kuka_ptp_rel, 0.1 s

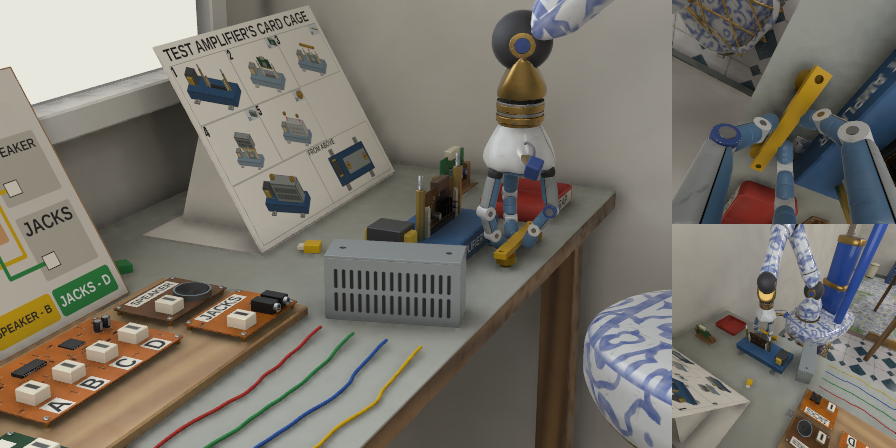R joints 64 28 78 130 -38 50 19, 389 13 25, 0 -1 -100, 94 33 0, 26, tips 0 -15 149, 20 13 148, -21 13 148. Torso joints 408. Camera -462 1105 503, 70 -64 -32, -68 -73 -2

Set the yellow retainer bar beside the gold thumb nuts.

PTP_REL {A1 0.06, A2 -0.03, A3 0.06, A4 0.01, A5 0.03, A6 0.00, A7 -0.03}
GRIP(33.3)
SET_thumb({thumb_x 0.0, thumb_y -2.0, thumb_z 0.0})
SET_index({index_x -1.0, index_y 0.0, index_z -1.0})
SET_middle({middle_x 1.0, middle_y 0.0, middle_z -1.0})
